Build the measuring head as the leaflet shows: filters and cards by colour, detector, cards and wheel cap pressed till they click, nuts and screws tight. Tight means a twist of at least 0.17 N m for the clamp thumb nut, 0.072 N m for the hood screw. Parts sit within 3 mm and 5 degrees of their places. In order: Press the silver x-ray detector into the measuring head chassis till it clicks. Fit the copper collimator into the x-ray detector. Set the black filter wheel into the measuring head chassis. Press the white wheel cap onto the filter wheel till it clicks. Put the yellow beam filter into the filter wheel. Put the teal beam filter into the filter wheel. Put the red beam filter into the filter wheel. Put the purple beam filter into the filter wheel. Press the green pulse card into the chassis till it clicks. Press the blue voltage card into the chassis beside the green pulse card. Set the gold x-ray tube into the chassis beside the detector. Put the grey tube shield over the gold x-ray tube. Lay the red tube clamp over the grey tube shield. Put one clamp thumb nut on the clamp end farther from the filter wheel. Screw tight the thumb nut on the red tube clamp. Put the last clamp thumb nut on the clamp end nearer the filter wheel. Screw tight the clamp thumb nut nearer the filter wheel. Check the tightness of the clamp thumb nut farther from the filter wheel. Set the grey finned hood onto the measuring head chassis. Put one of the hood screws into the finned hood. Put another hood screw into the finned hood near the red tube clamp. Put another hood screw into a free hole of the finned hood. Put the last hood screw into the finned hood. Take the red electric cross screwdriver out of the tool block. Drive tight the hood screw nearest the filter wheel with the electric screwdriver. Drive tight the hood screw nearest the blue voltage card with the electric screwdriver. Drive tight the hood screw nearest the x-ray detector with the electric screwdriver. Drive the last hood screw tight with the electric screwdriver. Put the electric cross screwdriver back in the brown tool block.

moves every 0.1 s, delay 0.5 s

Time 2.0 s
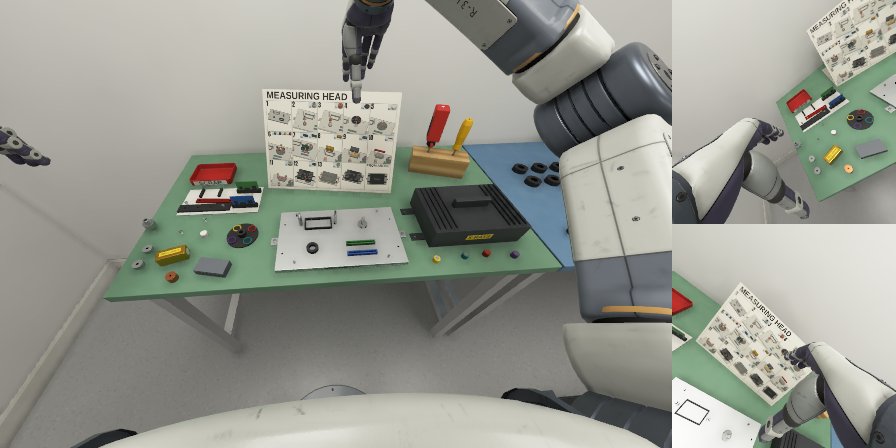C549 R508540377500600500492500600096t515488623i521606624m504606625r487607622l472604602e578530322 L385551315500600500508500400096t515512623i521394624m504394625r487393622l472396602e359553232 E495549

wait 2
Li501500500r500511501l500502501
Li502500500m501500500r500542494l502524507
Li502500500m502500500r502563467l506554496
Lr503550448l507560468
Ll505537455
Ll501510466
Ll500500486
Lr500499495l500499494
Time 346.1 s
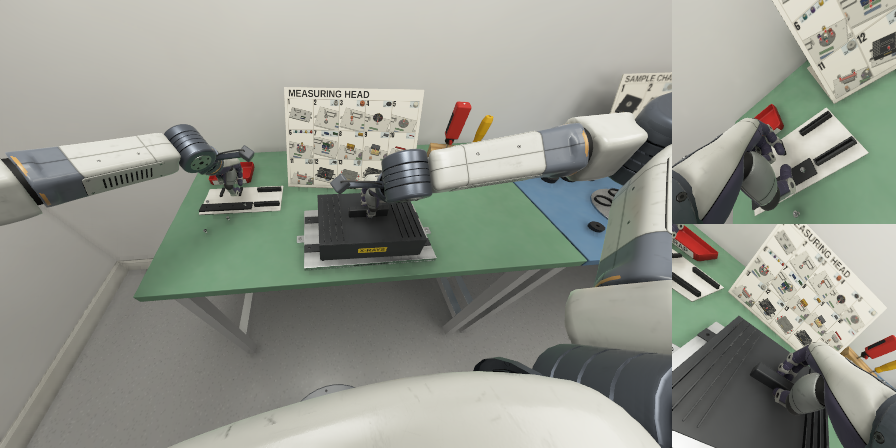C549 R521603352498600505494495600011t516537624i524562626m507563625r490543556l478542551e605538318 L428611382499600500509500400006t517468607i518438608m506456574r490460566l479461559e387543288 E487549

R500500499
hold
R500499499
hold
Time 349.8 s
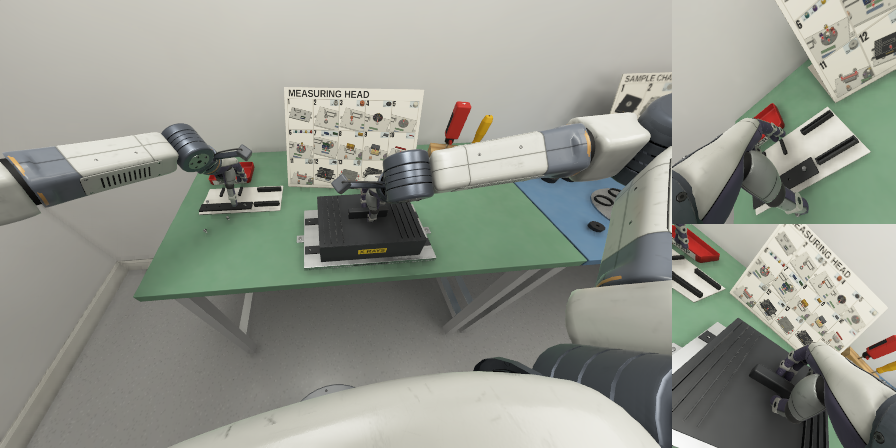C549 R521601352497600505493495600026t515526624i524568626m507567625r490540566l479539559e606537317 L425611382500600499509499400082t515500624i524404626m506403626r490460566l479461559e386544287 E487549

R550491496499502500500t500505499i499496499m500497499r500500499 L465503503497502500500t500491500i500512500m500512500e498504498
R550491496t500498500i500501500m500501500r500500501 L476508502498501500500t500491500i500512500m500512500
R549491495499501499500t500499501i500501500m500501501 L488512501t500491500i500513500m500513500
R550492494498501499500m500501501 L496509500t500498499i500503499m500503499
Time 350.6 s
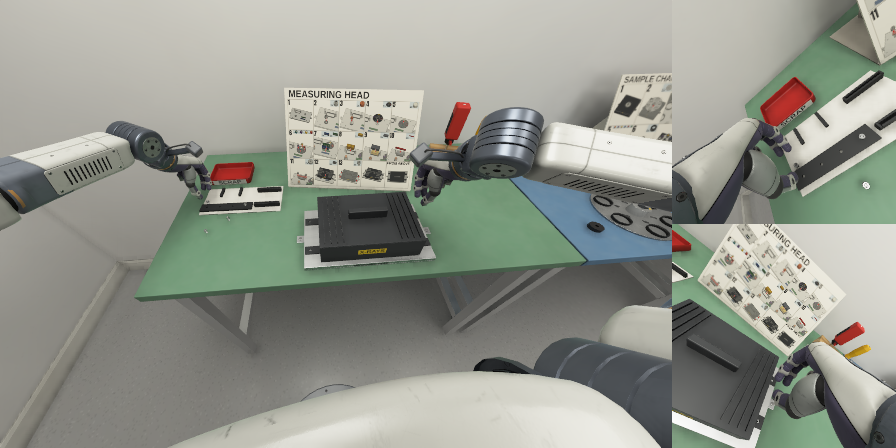C549 R556588350498600503495497600014t515532624i523561625m507561625r490540566l479539559e632548285 L398615384501599490504490401024t515473625i524434626m506433626r490460566l479461559e383549285 E487549

R539493494499501500500 Lt502482494i499510497m500509496r500500497l501500497
R531495495 L500500501499500500500t500501500i500499500m500500501r500500499l500500499
R521497496 Lm500497502r500500501l500500501
R511498498 Lt499511503m500495502
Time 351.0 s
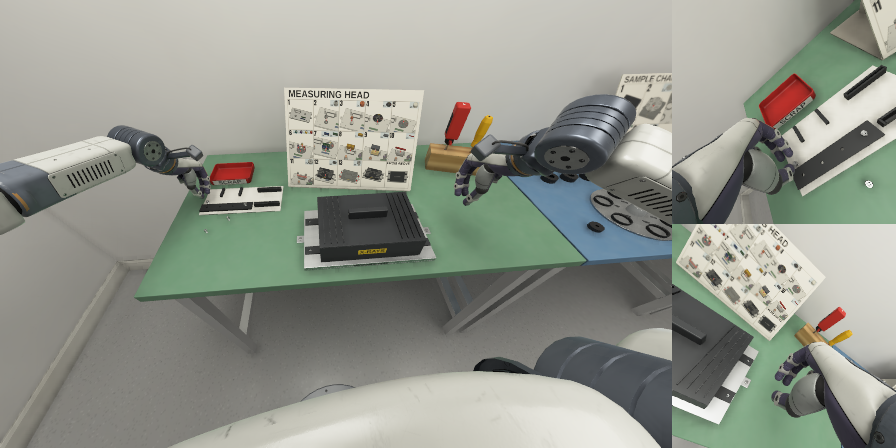C549 R577585347499600501497499600014t515533625i524561625m507562625r490540566l479539559e637559267 L398616384500600490504490401012t515466624i524439625m506439625r490460566l479461560e382550285 E487549

hold
hold
hold
hold
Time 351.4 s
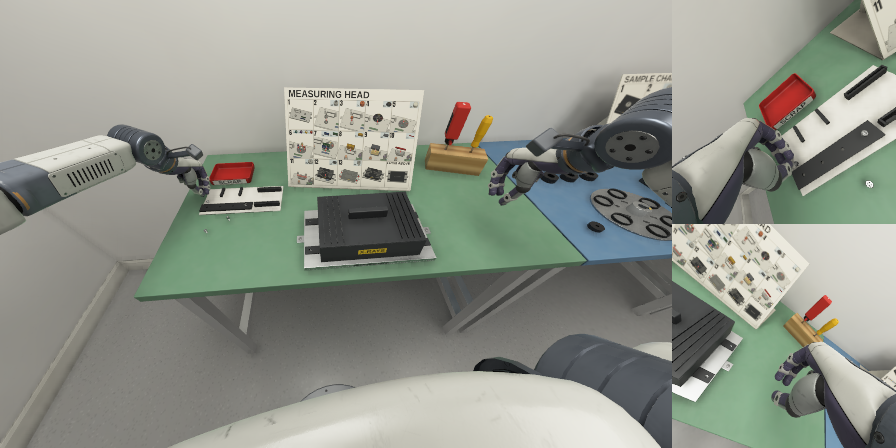C549 R591582344499600500497500600014t515533625i524561625m507562625r490540566l479539559e638566258 L397616384500599489504489401010t515465623i523440625m506440625r490460566l479461559e383550285 E487549

L500507500
L499514500501500500500
L499517500
L500515499
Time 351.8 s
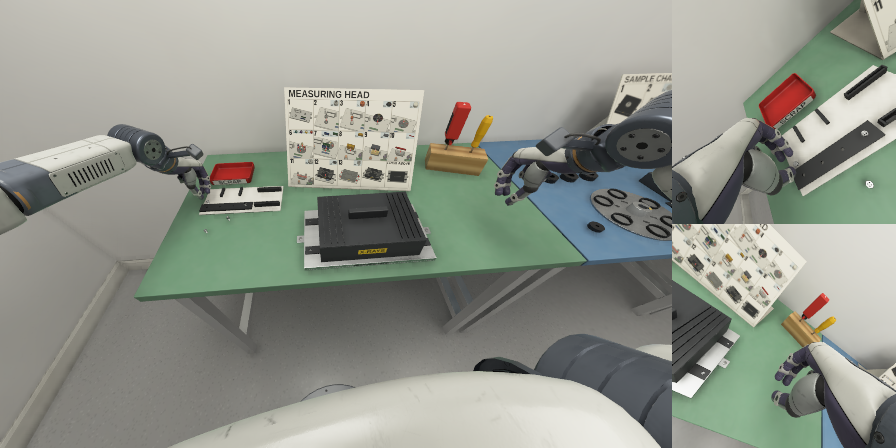C549 R592582344499600500497500600014t515533625i524561625m507562625r490540566l479539559e638566258 L398616384500599489504489401013t515467624i524439625m506439625r490460566l479461560e383550285 E487549

L500511500
L500507500
L500504500
hold
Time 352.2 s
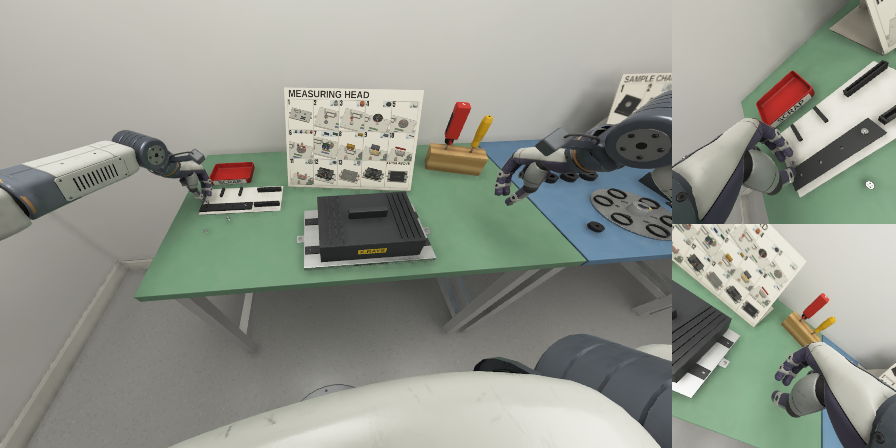C549 R592582344499600500497500600014t515533625i524561625m507562625r490540566l479539559e638566258 L397620384500599490504490401013t515468624i524439625m506439625r490460566l479461560e383552285 E487549

hold
L500500500
L500499500t500496500i500504500m500505500
hold
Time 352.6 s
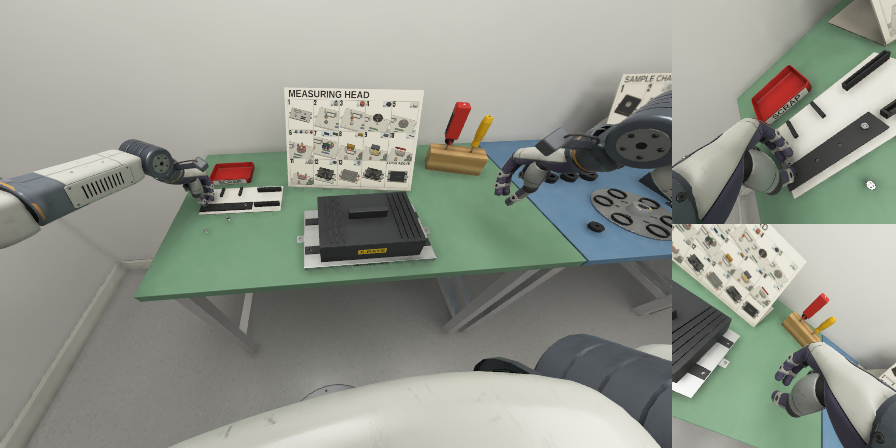C549 R592582344499600500497500600014t515533625i524561625m507562625r490540566l479539559e638566258 L397624384500600490504490401013t515468624i524439625m506439625r490460566l479461560e383554286 E487549

Lt500496500i500505500m500505500
L500499500t500496500i500505500m500505500
Lt500496500i500505500m500505500
Lt500498500i500505500m500505500
Lt501498499i500501499m500501499r500500499l500500499
Lm500499499r500500498l500500498
L500500500r500500497
